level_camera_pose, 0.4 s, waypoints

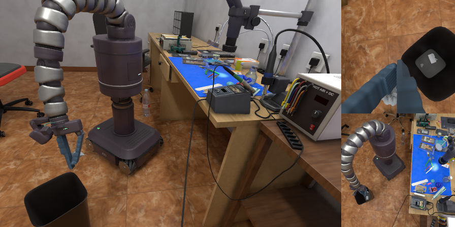R -361 593 514, 26 89 -36, -95 17 -26, 0. Camera 1072, 4 51 86, 100 -8 0
R410648379526589464405517474000

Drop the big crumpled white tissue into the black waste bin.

R389663370509591459401507492000
